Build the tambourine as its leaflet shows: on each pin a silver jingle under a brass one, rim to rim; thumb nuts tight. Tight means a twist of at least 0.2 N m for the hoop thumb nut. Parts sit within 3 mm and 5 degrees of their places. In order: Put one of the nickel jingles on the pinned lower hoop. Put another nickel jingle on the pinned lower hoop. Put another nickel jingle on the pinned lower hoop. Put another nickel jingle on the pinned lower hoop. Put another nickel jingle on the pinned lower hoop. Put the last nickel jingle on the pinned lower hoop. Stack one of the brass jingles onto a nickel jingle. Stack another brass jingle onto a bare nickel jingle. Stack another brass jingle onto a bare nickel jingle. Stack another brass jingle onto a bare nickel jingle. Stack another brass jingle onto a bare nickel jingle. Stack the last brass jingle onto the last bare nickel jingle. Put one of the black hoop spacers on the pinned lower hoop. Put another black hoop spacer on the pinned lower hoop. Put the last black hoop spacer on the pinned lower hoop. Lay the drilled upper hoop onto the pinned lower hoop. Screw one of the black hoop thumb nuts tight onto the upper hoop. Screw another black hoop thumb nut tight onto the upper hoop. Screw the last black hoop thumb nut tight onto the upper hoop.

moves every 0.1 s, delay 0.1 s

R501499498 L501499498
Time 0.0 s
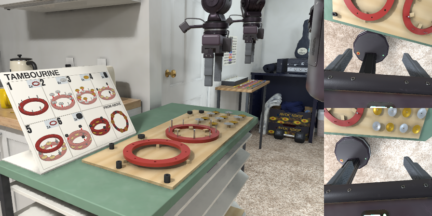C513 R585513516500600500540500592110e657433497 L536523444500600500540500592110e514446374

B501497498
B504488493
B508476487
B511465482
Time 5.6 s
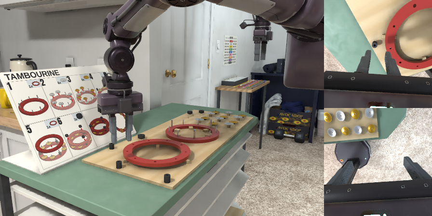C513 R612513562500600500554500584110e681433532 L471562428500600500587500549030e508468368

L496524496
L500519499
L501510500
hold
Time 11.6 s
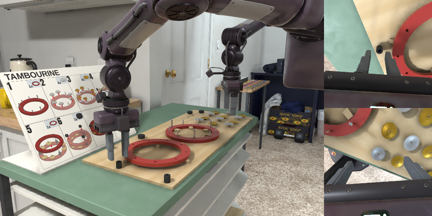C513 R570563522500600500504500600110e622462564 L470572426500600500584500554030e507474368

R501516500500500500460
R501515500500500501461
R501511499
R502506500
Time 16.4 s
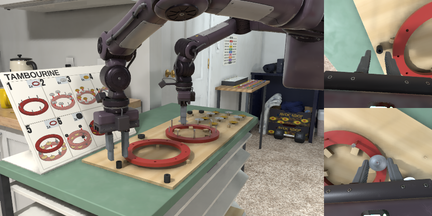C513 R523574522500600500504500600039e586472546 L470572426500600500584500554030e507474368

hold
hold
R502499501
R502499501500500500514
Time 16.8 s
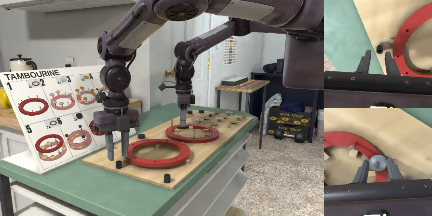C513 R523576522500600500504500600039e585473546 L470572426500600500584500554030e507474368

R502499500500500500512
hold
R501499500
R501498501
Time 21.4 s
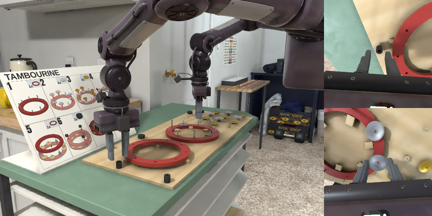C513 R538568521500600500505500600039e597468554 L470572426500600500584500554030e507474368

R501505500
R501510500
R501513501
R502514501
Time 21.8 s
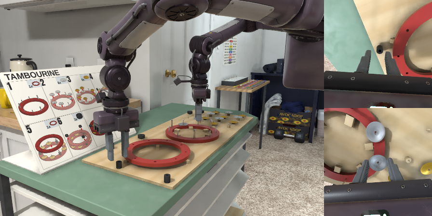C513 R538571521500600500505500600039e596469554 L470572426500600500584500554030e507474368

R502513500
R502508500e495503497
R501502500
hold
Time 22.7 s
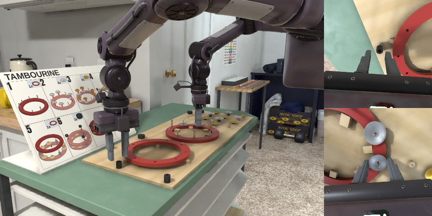C513 R538576521500600500505500600046e595471554 L470572426500600500584500554030e507473368

R502498501
R502491501
R502482501
R508472506
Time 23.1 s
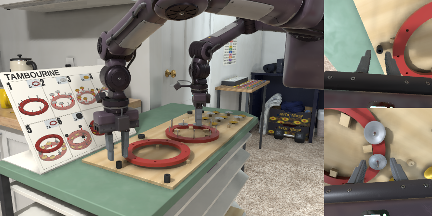C513 R538574521500600500505500600051e595471554 L470572426500600500584500554030e507473368

R517468513
R527478523e532487515
R536492531e539494517
R541499535e544499517
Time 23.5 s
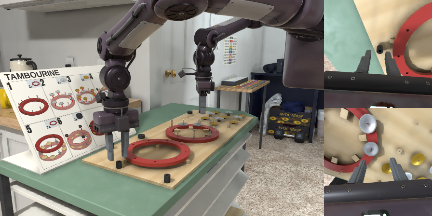C513 R544563527500600500505500600051e605464558 L470572426500600500584500554030e507474368

R540502535e543502514
R534508530e536505510
R528515523
R516518514
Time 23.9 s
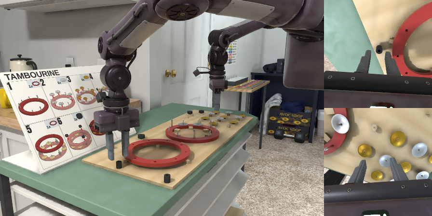C513 R561564541500600500505500600051e625465565 L470571426500600500584500554030e507474368

R506517505
R502510501
hold
hold
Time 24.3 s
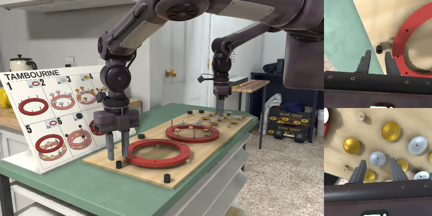C513 R565571545500600500505500600051e628469566 L470572426500600500584500554030e507474368

R502500499500500501500
hold
hold
R500504500
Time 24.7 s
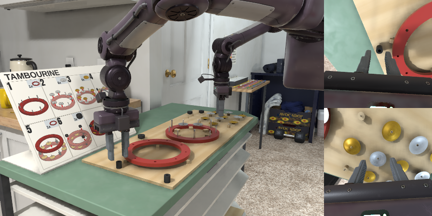C513 R565571545500600500505500600051e629469566 L470572426500600500584500554030e507474368

R500508500
R501510500
R502510500
R502506499
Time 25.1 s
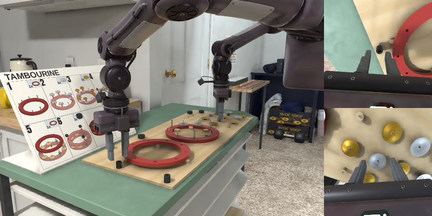C513 R565574545500600500505500600051e628470566 L470572426500600500584500554030e507474368

hold
hold
R501499500500500500482
hold
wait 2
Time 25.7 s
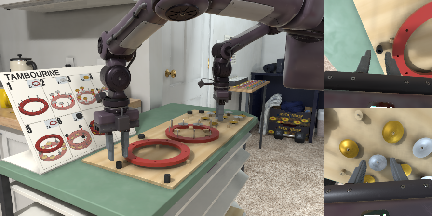C513 R565576545500600500505500600051e627471566 L470572426500600500584500554030e507474368

hold
hold
R501498500
R501491500
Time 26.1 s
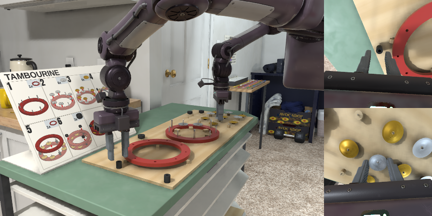C513 R565576545500600500505500600039e627471566 L470572426500600500584500554030e507474368

R500483498500500500490
R499472491
R497466483
R493476468
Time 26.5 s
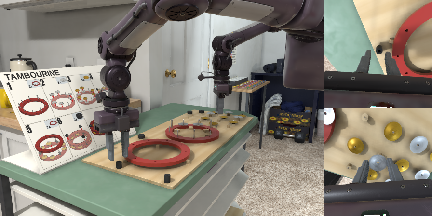C513 R565567543500600500505500600039e629468566 L470572426500600500584500554030e507474368

R489492455
R487500449
R486500449e456498486
R487500449e456498483
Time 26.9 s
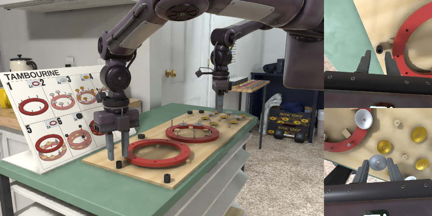C513 R559563523500600500505500600039e617466563 L470572426500600500584500554030e507474368

R488500450e458500481
R489502452
R490504456
R493509471
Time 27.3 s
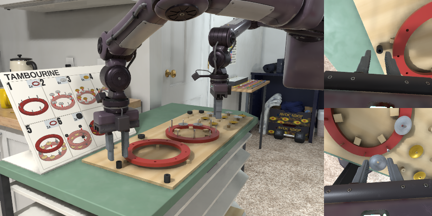C513 R553564502500600500505500600039e599466555 L470572426500600500584500554030e507474368

R497513487
R501509496
hold
hold
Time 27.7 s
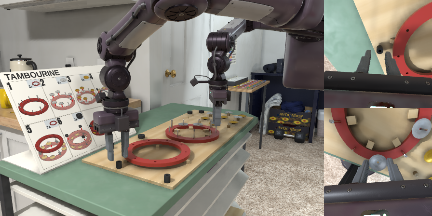C513 R551568496500600500505500600039e591469550 L470572426500600500584500554030e507474368

hold
R501502500
R501506500
R502510501
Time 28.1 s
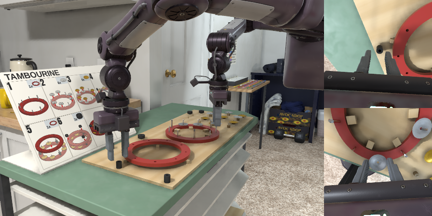C513 R551569495500600500505500600039e591470550 L470572426500600500584500554030e507474368

R502513501
R502514500
R501513500e495504496
R501508500e497501498
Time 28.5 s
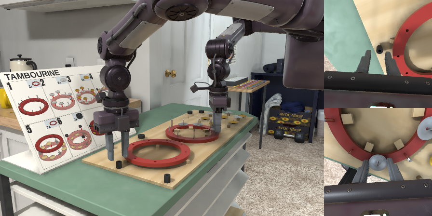C513 R552575495500600500505500600039e590473550 L470572426500600500584500554030e507474368

Re499503499
hold
hold
hold
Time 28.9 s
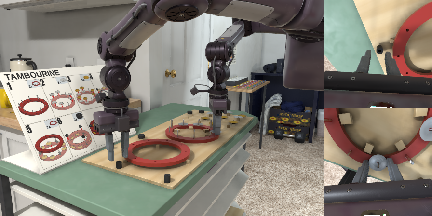C513 R551576496500600500505500600039e589474550 L470572426500600500584500554030e507474368

hold
R501500500500500500514
R501500500500500500512
hold
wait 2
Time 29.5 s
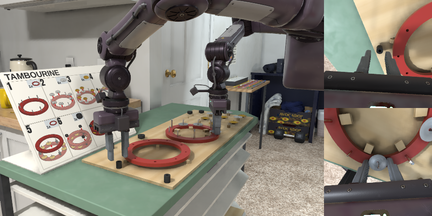C513 R551576495500600500505500600039e589474550 L470572426500600500584500554030e507474368

hold
R501495501
R501488501
R503478503
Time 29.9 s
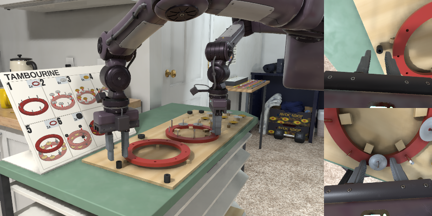C513 R551575496500600500505500600051e590473550 L470572426500600500584500554030e507474368

R507468508
R514470518e522481512
R522485531e534488520
R527496540e542497523
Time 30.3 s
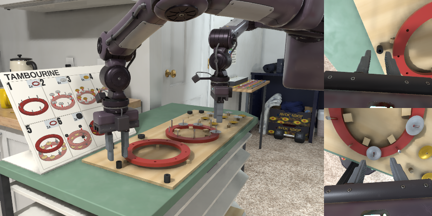C513 R554564500500600500505500600051e596467553 L470572426500600500584500554030e507474368

R529500542e546500522
R529500542
R528500541
R528499541
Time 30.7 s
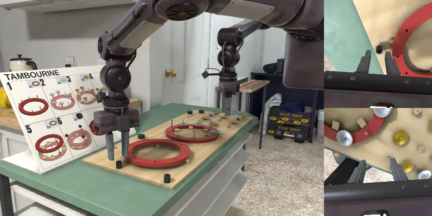C513 R566563517500600500505500600051e617466563 L470572426500600500584500554030e507474368

R528499541
R528500542e550505503
R529500542
R525504537
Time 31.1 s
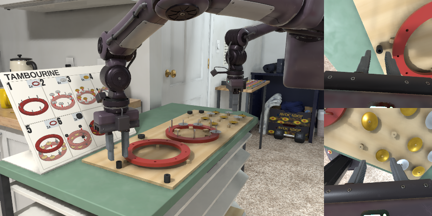C513 R578563536500600499505501600051e641469566 L470572426500600500584500554030e507474368

R521513530501500500500
R515518521
R507517510
R502512502
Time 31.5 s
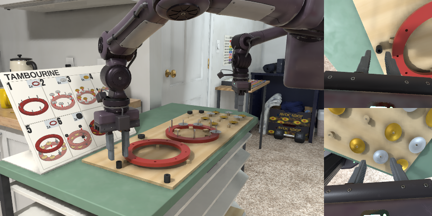C513 R588568549500600500505500600051e655474564 L470571426500600500584500554030e507474368

R500505500
hold
hold
hold
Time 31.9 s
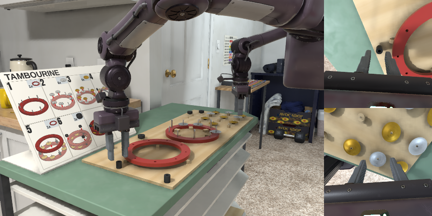C513 R588571550500600500505500600051e655475565 L470572426500600500584500554030e507474368

hold
R500499499
hold
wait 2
R501504499
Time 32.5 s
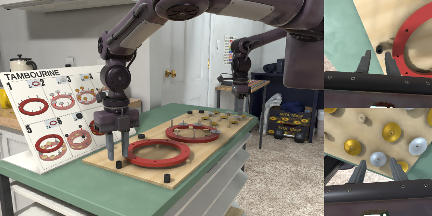C513 R588571550500600500505500600051e655474565 L470572426500600500584500554030e507474368

R501509500
R501511500
R501510500
R501505500
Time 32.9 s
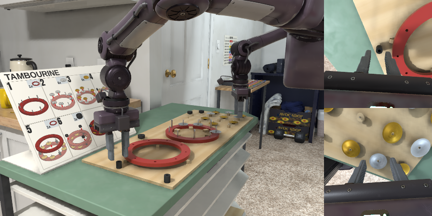C513 R587574550500600500504500600051e653475565 L470572426500600500584500554030e507474368

R501501500
hold
R501499499500500500482
hold
hold
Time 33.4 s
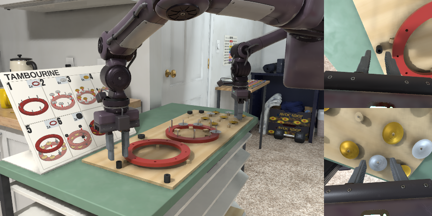C513 R588576550500600500505500600051e653476565 L470572426500600500584500554030e507474368

hold
hold
hold
R501496500
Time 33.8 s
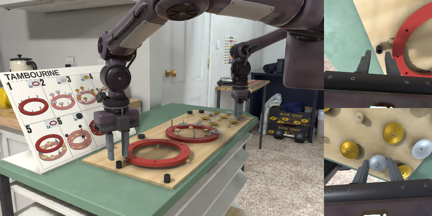C513 R587576550500600500504500600039e653475565 L470572426500600500584500554030e507474368

R501489500
R499478496500500500490
R496467492
R490470482
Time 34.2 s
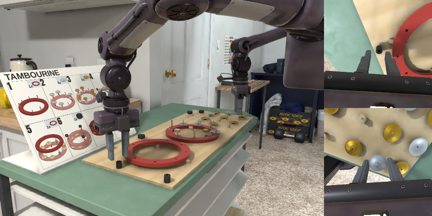C513 R587569549500600500504500600039e654475565 L470572426500600500584500554030e507474368

R480484468
R474495460e450486504
R473499457e447488501
R474500457e447492497
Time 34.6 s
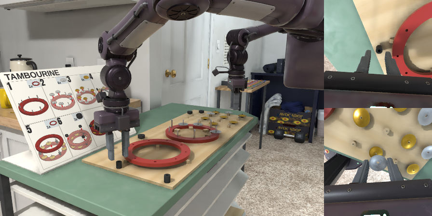C513 R578563535500600501505499600039e642470566 L470572426500600500584500554030e507474369

R475500457e447494493
R474499458e447496489
R474499458e448497485
R474499458
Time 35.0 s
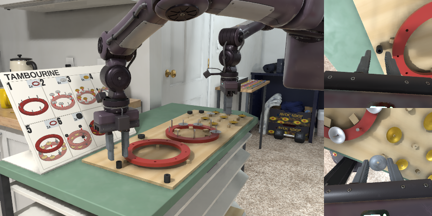C513 R565563517500600500505499600039e618467563 L470572426500600500584500554030e507474368

R474499458
R474500458
R475500458
R476501460e461502470
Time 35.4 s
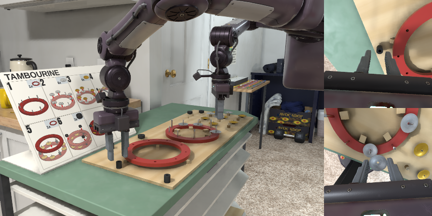C513 R553563498501600500505500600039e597467554 L470572426500600500584500554030e507474368

R477503462e466502470
R482507471
R491512484
R497511495
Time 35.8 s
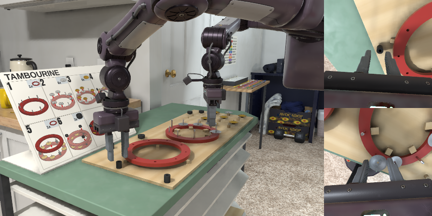C513 R543565483500600500504499600039e581469541 L470572426500600500584500554030e507474368

hold
R502500501
hold
hold
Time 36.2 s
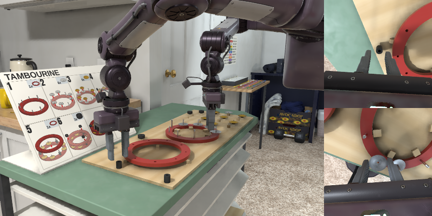C513 R543568483500600500505500600039e580471540 L470572426500600500584500554030e507474368

hold
hold
hold
R502500501
hold
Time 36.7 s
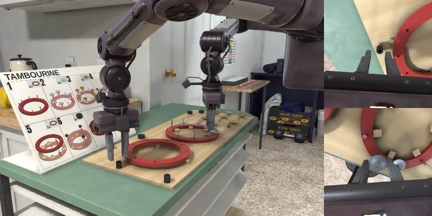C513 R543568483500600500504500600039e580471540 L470572426500600500584500554030e507474368

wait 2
R501501501
R501505501
R501510500
R501513500
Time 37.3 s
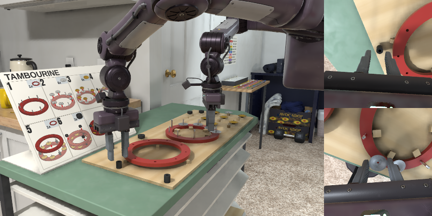C513 R543569483500600500504500600039e580472540 L470572426500600500584500554030e507474368

R501514500
R501513500
R502507500
hold
